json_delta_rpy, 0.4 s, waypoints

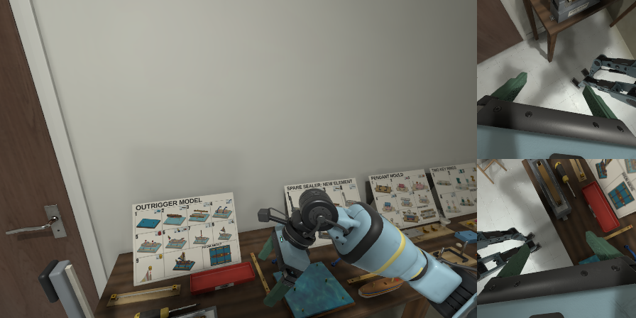R 391 -266 272, 23 41 -88, 89 -46 1, 110. L 315 398 272, 27 -39 -88, -82 -57 0, 110. Base. Head -27 18. Camera 108 -43 678, 85 -44 -30, -46 -89 0

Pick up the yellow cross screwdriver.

{"right": {"position": {"x": -0.1, "y": 0.0, "z": 0.0}}, "base": {"forward": 21.9, "left": -60.8, "turn_left": 3.6}}
